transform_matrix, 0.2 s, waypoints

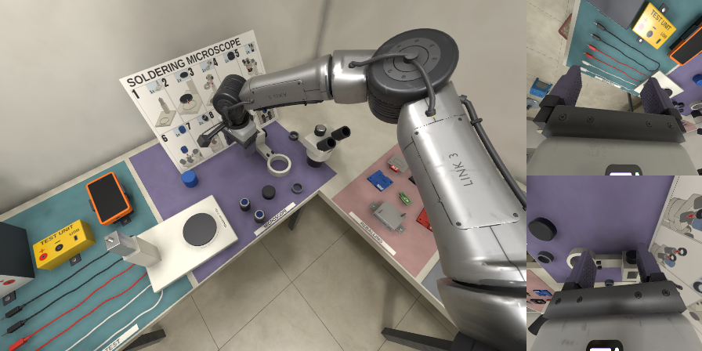R 616 -134 98, 2 -2 -100, 91 41 1, 64. L 460 459 254, 0 0 -100, 56 -83 0, 94. Base. Camera 222 -29 575, 48 -22 -85, -42 -91 0
right matrix: -0.414 0.910 0.020 0.616 0.910 0.414 -0.021 -0.134 -0.027 0.009 -1.000 0.098; gripper: 0.064
left matrix: 0.827 0.562 -0.001 0.460 0.562 -0.827 0.000 0.459 -0.001 -0.001 -1.000 0.254; gripper: 0.094
base: 0.000 0.000 0.000

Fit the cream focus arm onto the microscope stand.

right matrix: -0.325 0.946 0.014 0.650 0.946 0.325 -0.011 -0.173 -0.015 0.010 -1.000 0.097
left matrix: 0.828 0.560 -0.003 0.460 0.560 -0.828 -0.002 0.459 -0.003 0.000 -1.000 0.254
